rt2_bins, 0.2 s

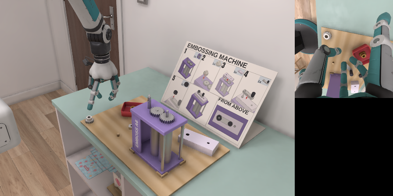R 587 250 119, 2 -1 -100, 69 -73 2, 33, tips 0 -25 147, 108 -35 134, 15 20 147, -15 20 147, -113 -37 129. Base. Camera 74 -512 653, 60 61 -52, 72 -69 1

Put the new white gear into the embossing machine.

0 99 140 122 130 128 124 200 128 128 128 129 128 127 128 128 128 128 128 128 128 128 128 128 128 128
